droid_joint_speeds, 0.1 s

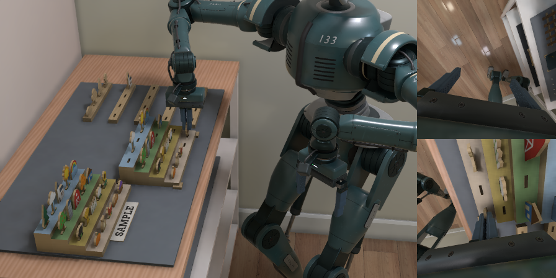R joints 68 75 -83 130 77 -83 14, 324 -289 62, -1 0 -100, 67 -74 -1, 4. L joints 80 69 -80 124 -93 92 -126, 369 282 130, 0 0 -100, 0 -100 0, 110. Torso joints 370. Base. Camera 1393 1149 1129, -53 -66 -53, -77 64 -2

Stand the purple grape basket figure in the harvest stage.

[-0.04, -0.01, -0.03, -0.02, -0.05, 0.04, 0.00, 1.00, 0.00, 0.00, 0.00, 0.00, 0.00, 0.00, 0.00, 0.00, 0.000, 0.000, 0.000, 0.00]
